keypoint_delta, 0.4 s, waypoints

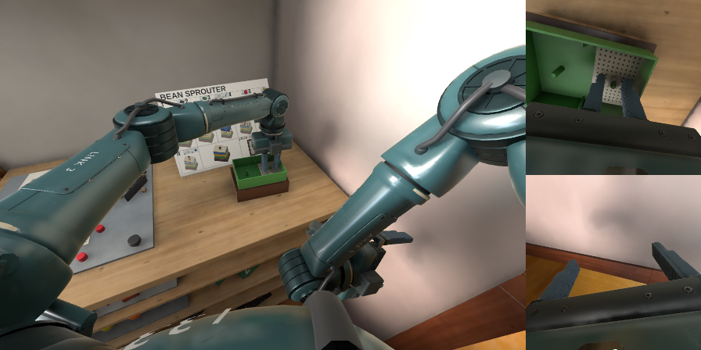R 249 395 184, 91 33 25, 24 -91 33, 110. L 24 417 504, -1 100 -1, 96 2 27, 26. Base. Camera 488, 0 67 74, 100 0 0

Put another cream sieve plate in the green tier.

R500500500 L460455484499500502499500501 B500500500
